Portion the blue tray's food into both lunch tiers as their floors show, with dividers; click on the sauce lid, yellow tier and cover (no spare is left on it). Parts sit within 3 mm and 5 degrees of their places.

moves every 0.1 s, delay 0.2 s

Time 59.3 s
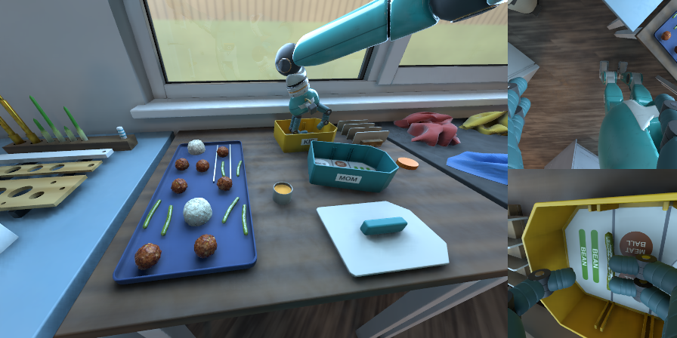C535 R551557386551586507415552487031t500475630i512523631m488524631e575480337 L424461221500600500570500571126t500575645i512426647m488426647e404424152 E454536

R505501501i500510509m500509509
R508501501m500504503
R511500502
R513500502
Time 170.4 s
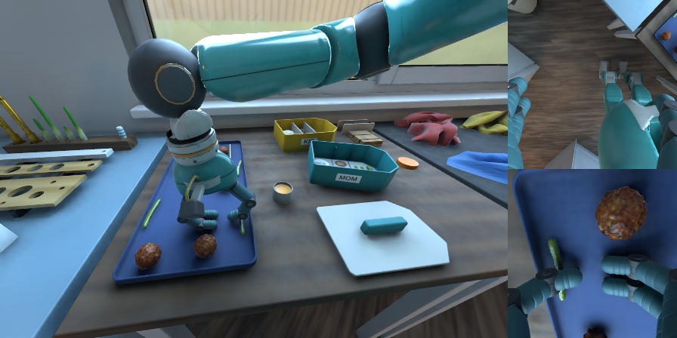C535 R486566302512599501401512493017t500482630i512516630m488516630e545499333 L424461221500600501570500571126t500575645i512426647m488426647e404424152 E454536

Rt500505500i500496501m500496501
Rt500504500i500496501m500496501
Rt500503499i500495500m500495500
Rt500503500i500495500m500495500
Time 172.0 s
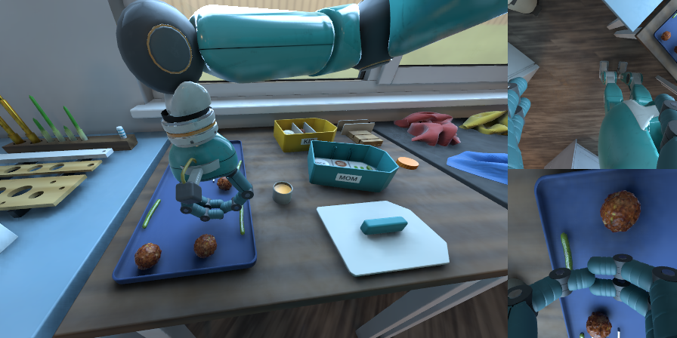C535 R486559302512599501401512493000t500493629i512504630m488504630e546496334 L424461221500600500570500571126t500575645i512426647m488426647e404424152 E454536

R499500500t500502499i500498500m500498500
Rt500500499i500499500m500499500
Rt500497500i500503500m500503500
Rt500492501i500509501m500509501
Rt500489502i500513501m500513501
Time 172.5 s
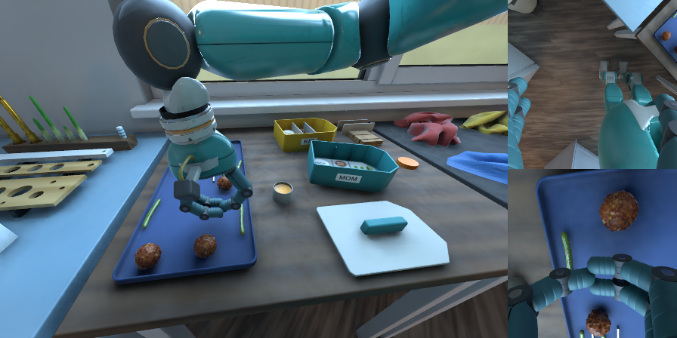C535 R486558302513599501401513493000t500493629i512504630m488504630e545496334 L424461221500600500570500571126t500575645i512426647m488426647e404424152 E454536

Rt500491501
hold
hold
hold
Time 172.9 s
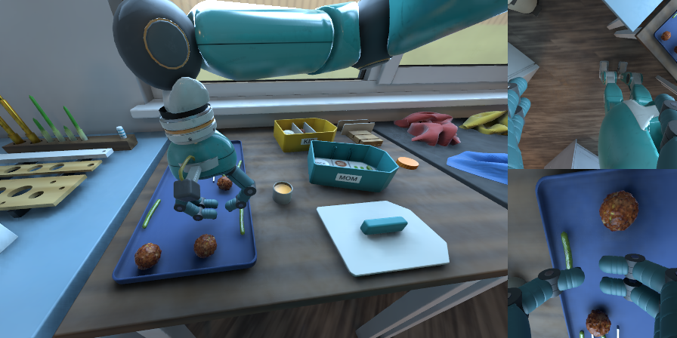C535 R486558302513599501401513493015t500483630i512515631m488515631e545496334 L424461221500600500570500571126t500575645i512426647m488426647e404424152 E454536

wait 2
R500499500
R500496500
R500492500
R500489500
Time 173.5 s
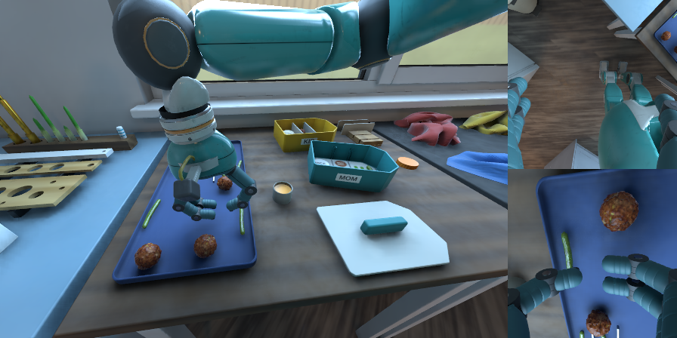C535 R486558302513599501401513493018t500482630i512517631m488517631e545496334 L424461221500600500570500571126t500575645i512426647m488426647e404424152 E454536

R501487500
R501481500500501503500
R500478501500501507500t500497500i500503500m500503500
R498484504499501515500t500489500i500512499m500512499
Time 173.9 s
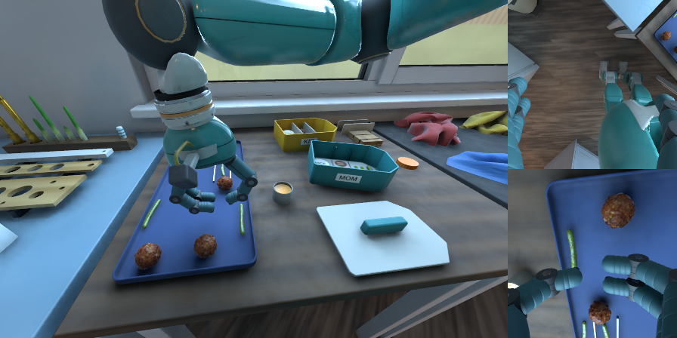C535 R486553302512599501401512493018t500482630i512517631m488517631e545494335 L424461221500600500570500571126t500575645i512426647m488426647e404424152 E454536

R497494507498500520500t500483503i500520506m500520506
R498500506498500519500t500482510i500524515m500524515
R499503503499500514500t500481515
Ri500511509m500511509
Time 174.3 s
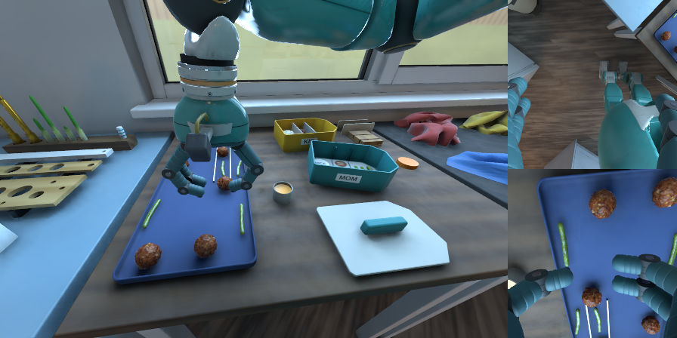C535 R485547304489599500401489494043t500470631i512530634m488530634e556490337 L424461221500600500570500571126t500575645i512426647m488426647e404424152 E454536

R500501500500500502500
hold
hold
hold
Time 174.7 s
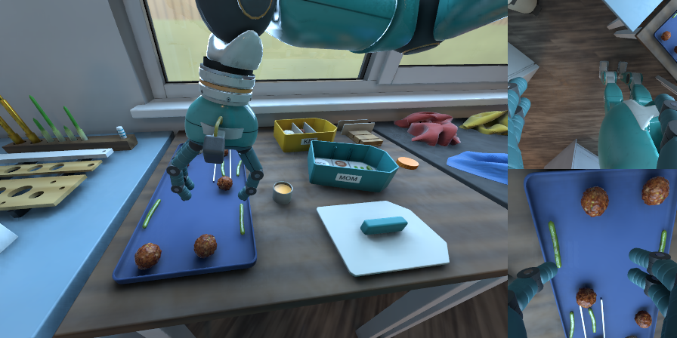C535 R484548305480598499402480494074t500454646i512545646m488545646e564490337 L424461221500600500570500571126t500575645i512426647m488426647e404424152 E454536

R500509495
R501518492499500499500
R501520494
R500516498
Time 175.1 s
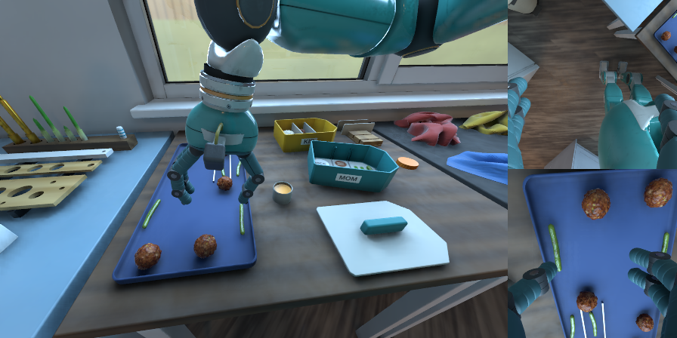C535 R484551303480598499402480494074t500454645i512545646m488545646e564491336 L424461221500600500570500571126t500575645i512426647m488426647e404424152 E454536

R500511499
R499508500
R496504500
R494501500
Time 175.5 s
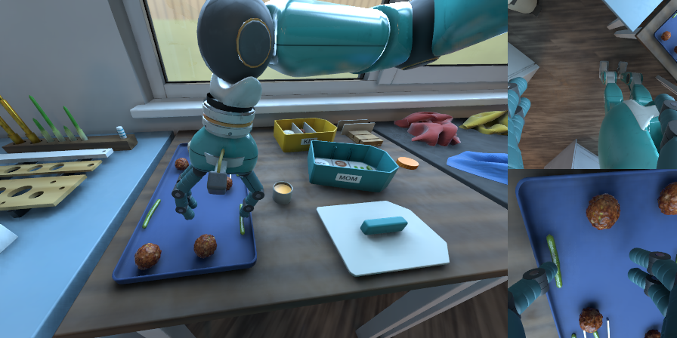C535 R484557302480598499402480494074t500454645i512545646m488545646e563496335 L424461221500600500570500571126t500575645i512426647m488426647e404424152 E454536

R492500500
R490500499t500499500
R490500499
R491500499
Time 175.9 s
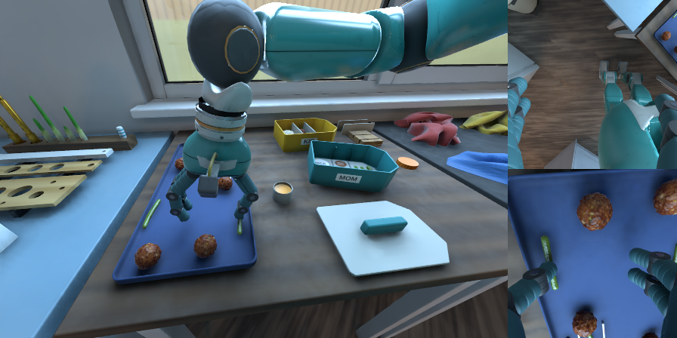C535 R482558302481598499402481494074t500454645i512545646m488545646e561497334 L424461221500600500570500571126t500575645i512426647m488426647e404424152 E454536

R491500500
R490501500t500501500
R490501499
R491501499501500500500
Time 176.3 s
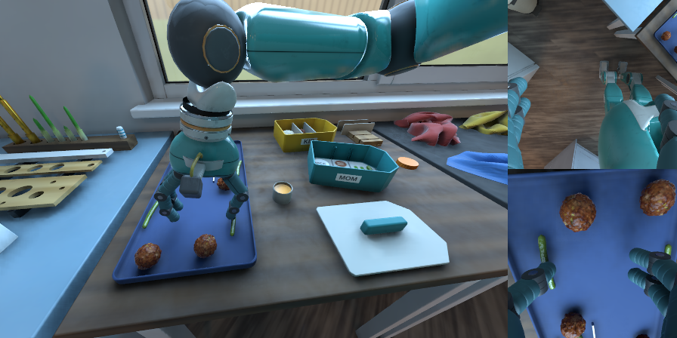C535 R478558302481598499402481494075t500453645i512545646m488545646e557498334 L424461221500600500570500571126t500575645i512426647m488426647e404424153 E454536

R495500500
hold
hold
R504495501500502497500
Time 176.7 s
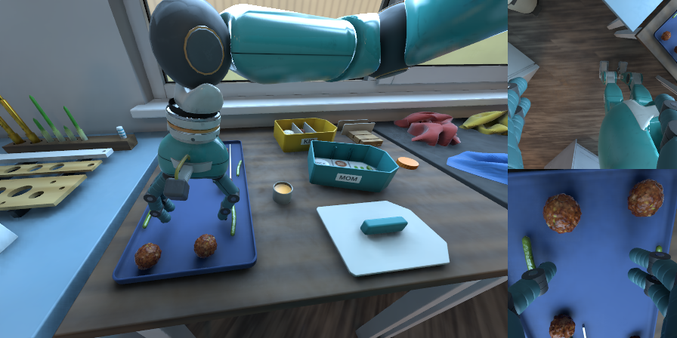C535 R475558302481598499402481494075t500453645i512545646m488545646e553499334 L424461221500600500570500571126t500575645i512426647m488426647e404424153 E454536

R509491501500504493500
R515494502500505492500
R520502502500505492500
R516508501500503494500
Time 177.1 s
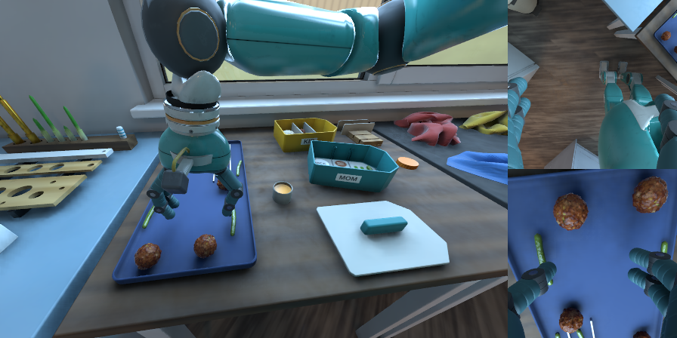C535 R477555302487599500401487498075t500454645i512545646m488545646e552498334 L424461221500600500570500571126t500575645i512426647m488426647e404424152 E454536

R508510501
R502510500
R499509500
R496505500
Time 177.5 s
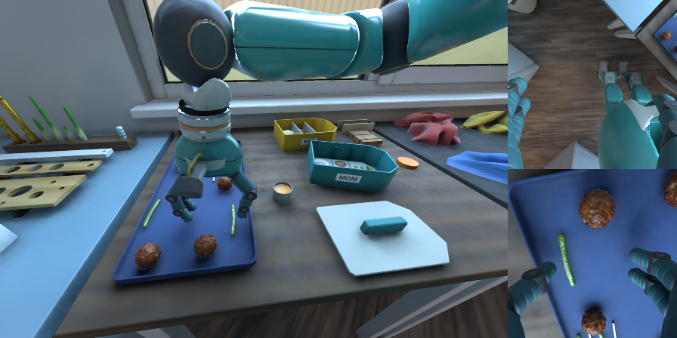C535 R483559303494600500400494502075t500454645i512545646m488545646e554498334 L424461221500600500570500571126t500575645i512426647m488426647e404424152 E454536

R492501500
R489500500
R489500500
R489500501
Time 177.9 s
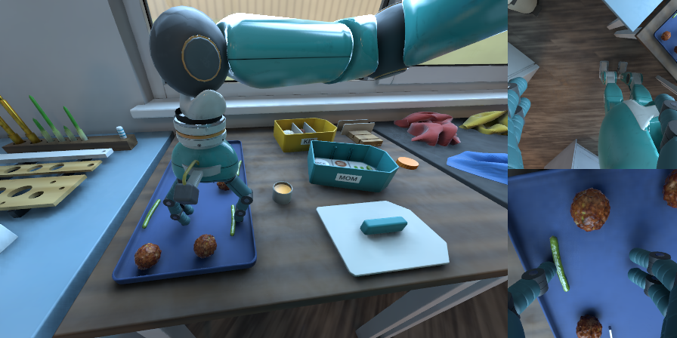C535 R481561303494600500400494501075t500454645i512545646m488545646e553499334 L424461221500600500570500571126t500575645i512426647m488426647e404424152 E454536

R490500500e490497500
R494500500e493497500
hold
hold
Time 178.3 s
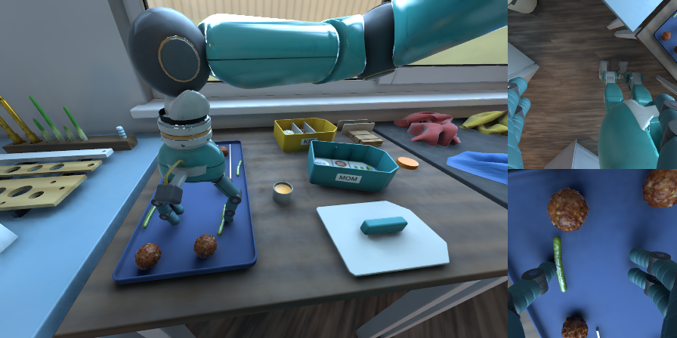C535 R476561303494600500400494502075t500454645i512545646m488545646e548499333 L424461221500600500570500571126t500575645i512426647m488426647e404424152 E454536

hold
R502496500
R503491500
R502485500
R501480501t500504497i500494495m500494495
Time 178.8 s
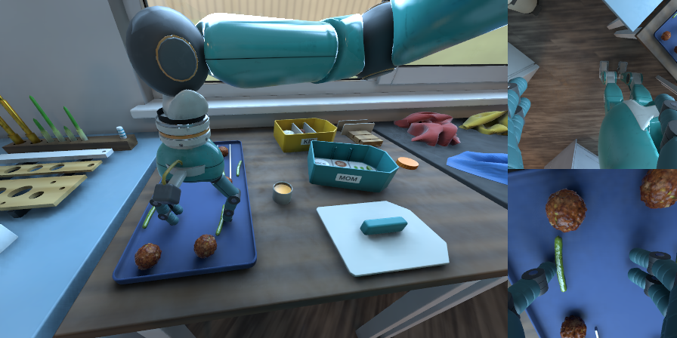C535 R476560303494600500400494502075t500454645i512545646m488545646e548499333 L424461221500600500570500571126t500575645i512426647m488426647e404424152 E454536

R501477501500501499500t500509491i500486484m500486484
R503479501500501498500t500512486i500487485m500487485
R509487503500502497500t500512487i500490489m500490489
R515495505500503497500t500509491i500490496m500490496
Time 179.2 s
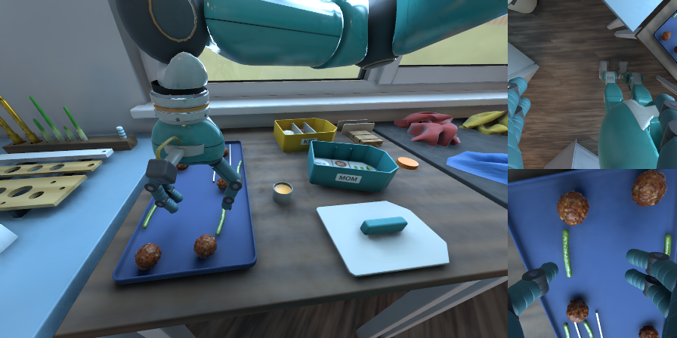C535 R477552303494600500400494502064t500458643i512538641m488538641e548495335 L424461221500600500570500571126t500575645i512426647m488426647e404424152 E454536

R517501505500503496500t500505496i500490499m500490499
R515503505500503496500t500503499i500488500m500488500
R509502503t500504500i500495500m500495500
Rt500506501i500495500m500495500
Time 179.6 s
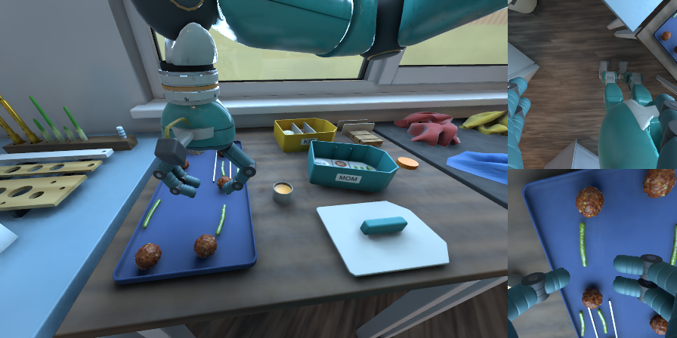C535 R483549305499600500400499506037t500471629i512525631m488525631e551492336 L424461221500600500570500571126t500575645i512426647m488426647e404424152 E454536

R500500500t500506500i500497500m500497500
hold
Rt500504500
Rt500504500
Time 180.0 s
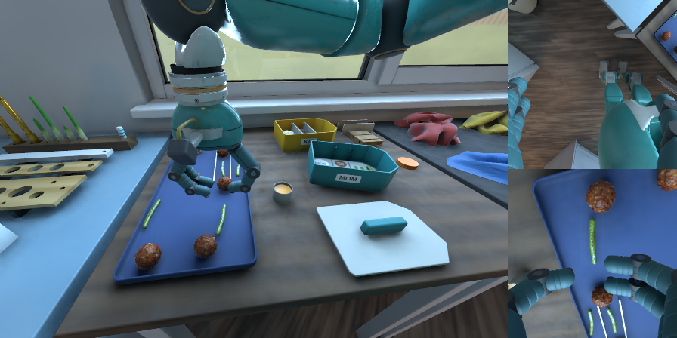C535 R485549305500600500400500507025t500476630i512518631m488518631e552492336 L424461221500600500570500571126t500575645i512426647m488426647e404424152 E454536

R500502499t500504500
R500513496t500501499i500498499m500498499
R499526494t500502500i500499500m500499500
R499532494i500501500m500501500
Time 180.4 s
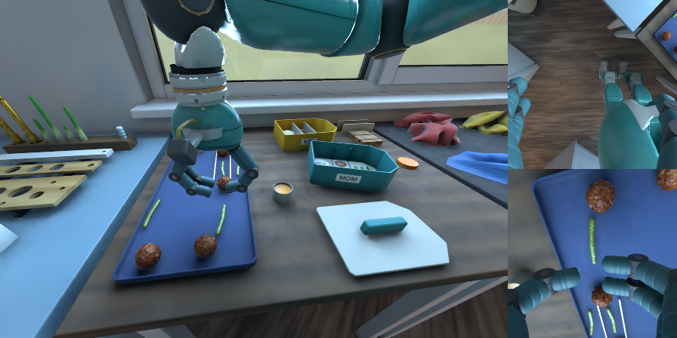C535 R485550305500600500400500507019t500480630i512517631m488517631e552492336 L424461221500600500570500571126t500575645i512426647m488426647e404424152 E454536

R499530496i500501500m500501500
R500523498
R500516500
R500508500
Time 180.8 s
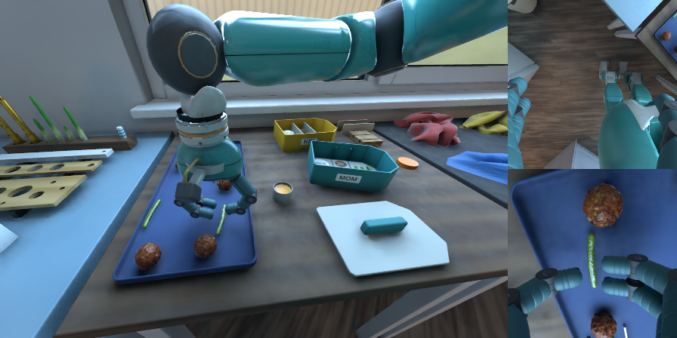C535 R485562303501600500400501507017t500482630i512516630m488516630e552499334 L424461221500600500570500571126t500575645i512426647m488426647e404424152 E454536

hold
hold
Rt500504500i500496500m500496500
Rt500505500
Ri500495500m500495500
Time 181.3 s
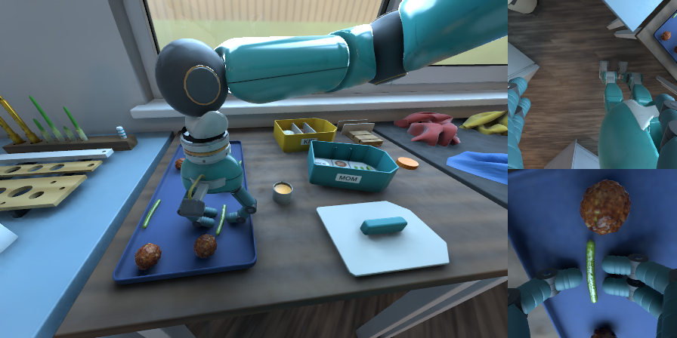C535 R485566303501600500400501507017t500482630i512516630m488517630e552501333 L424461221500600500570500571126t500575645i512426647m488426647e404424152 E454536

Rt500504500i500495500m500495500
Rt500503500i500495500m500495500
Rt500503500i500495500m500495500
Rt500499500i500498500m500498500
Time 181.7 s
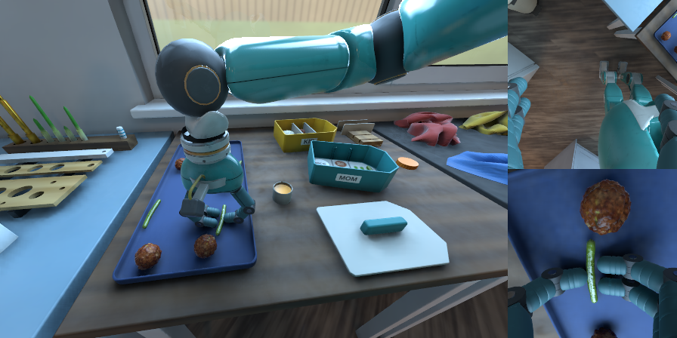C535 R485566303501600500400501507008t500487630i512512630m488512630e552501333 L424461221500600500570500571126t500575645i512426647m488426647e404424152 E454536

R500501500t500501498i500500499
R500501500t500502497i500499498m500499498
R500498500t500503498i500499499
R500495500t500503499i500498499m500498499
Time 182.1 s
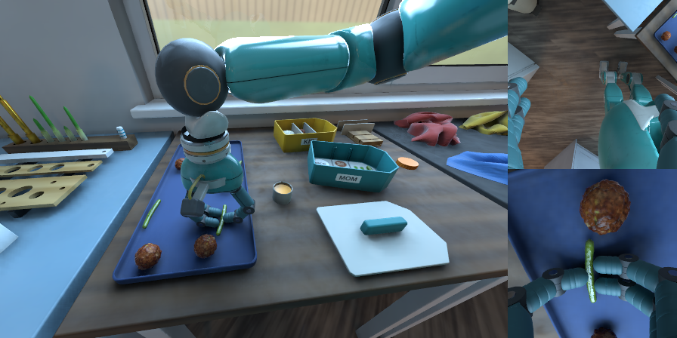C535 R485566303501600500400501507005t500488629i512509630m488509631e552501333 L424461221500600500570500571126t500575645i512426647m488426647e404424152 E454536

R500491500
R500488500
R500486500
R500486500
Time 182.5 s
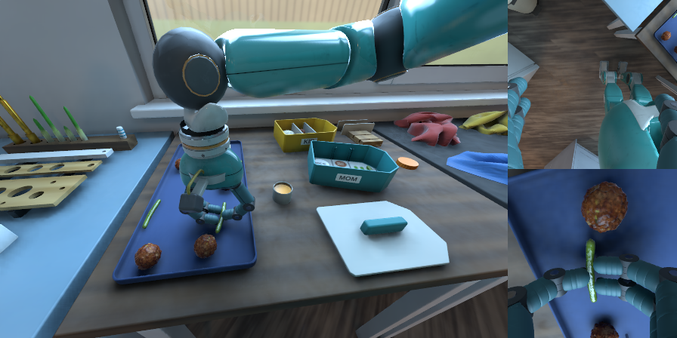C535 R485563303501600500400501507003t500489629i512509630m488509630e552500333 L424461221500600500570500571126t500575645i512426647m488426647e404424152 E454536

R500491500
hold
hold
hold
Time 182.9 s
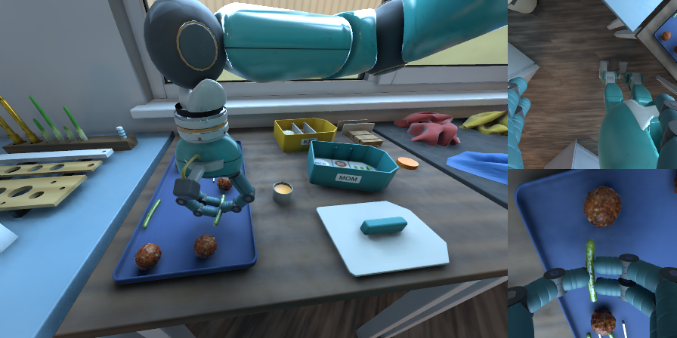C535 R485559303501600500400501507003t500489629i512509630m488509630e552498334 L424461221500600500570500571126t500575645i512426647m488426647e404424152 E454536

R502487501
R508475504500501499500
R526477513
R545486521499502498500
R554491525499503497500
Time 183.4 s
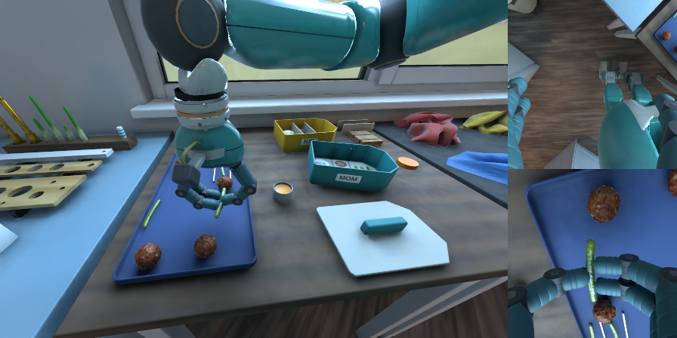C535 R486553304501600500400501508003t500489629i512509630m488509630e553495335 L424461221500600500570500571126t500575645i512426647m488426647e404424152 E454536

R555493526499503497500
R555494526499503497500
R555495526499503497500
R556497527499504497500
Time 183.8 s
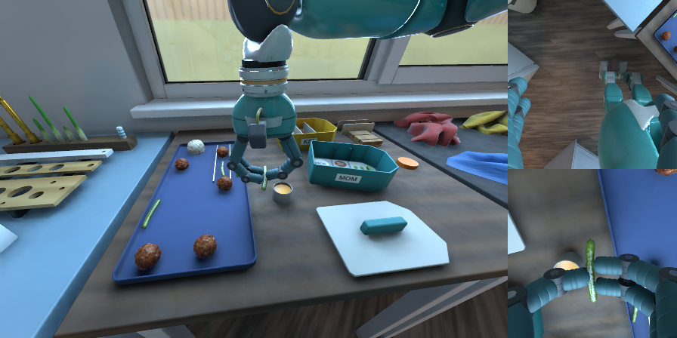C535 R507548314504600500401504511003t500489629i512509630m488509630e576483336 L424461221500600500570500571126t500575645i512426647m488426647e404424152 E454536

R556499527500504497500
R555499527500503497500
R555500527499503497500
R554500526499503498500
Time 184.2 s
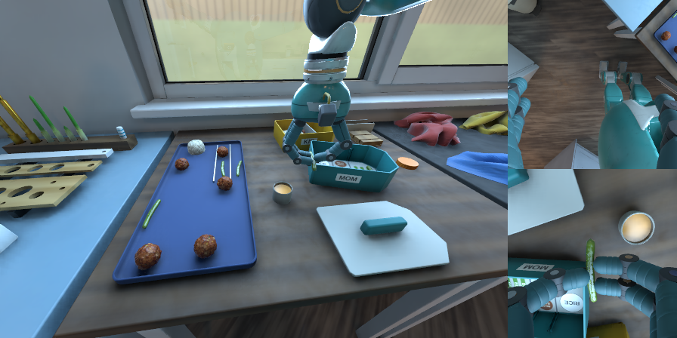C535 R532547325508600499402508516003t500489629i512509630m488509630e598463329 L424461221500600500570500571126t500575645i512426647m488426647e404424152 E454536

R551501525500503498500
R540504520500502498500
R528507513500502499500
R514506507500501499500
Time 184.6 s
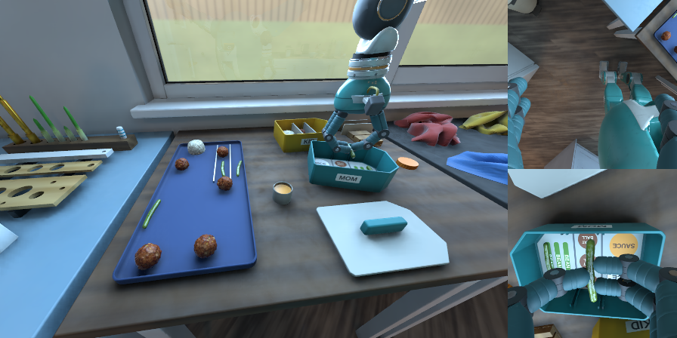C535 R556547337512599498403512520003t500489629i512509630m488509630e605443319 L424461221500600500570500571126t500575645i512426647m488426647e404424152 E454536

R504502502
hold
hold
R500509500m500497498
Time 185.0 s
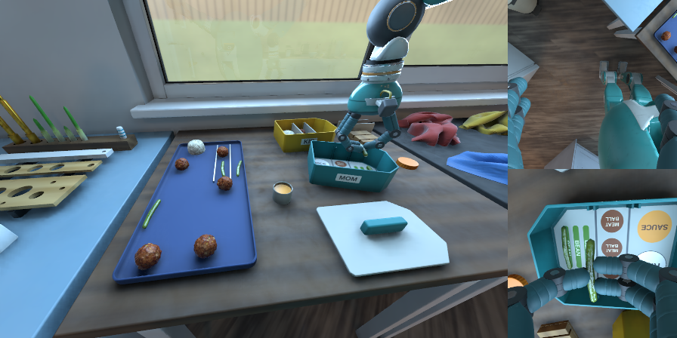C535 R563549340513599497403513521003t500489629i512509630m488509630e606441317 L424461221500600500570500571126t500575645i512426647m488426647e404424152 E454536

R500519499
R500523499
R500522500
R500521500
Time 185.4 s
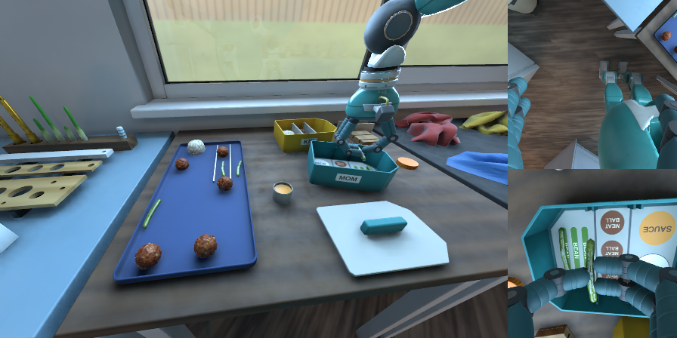C535 R563553340513599497403513521003t500489629i512509630m488509630e606444319 L424461221500600500570500571126t500575645i512426647m488426647e404424153 E454536

R500519500
R499515500
R499510500t500501500i500498500m500498499
R500505500i500499500m500499500
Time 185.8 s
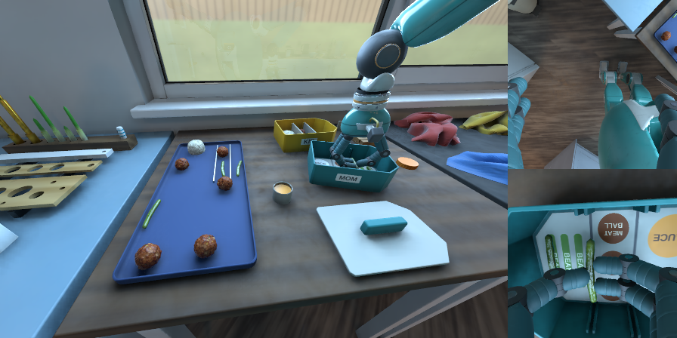C535 R563562340513599497403514521003t500489629i512509630m488509630e606452321 L424461221500600500570500571126t500575645i512426647m488426647e404424152 E454536

Rt500499500i500501500m500501500
Rt500498500i500503500m500502500
Rt500496500i500504500m500504500
R500500500i500504500m500504500
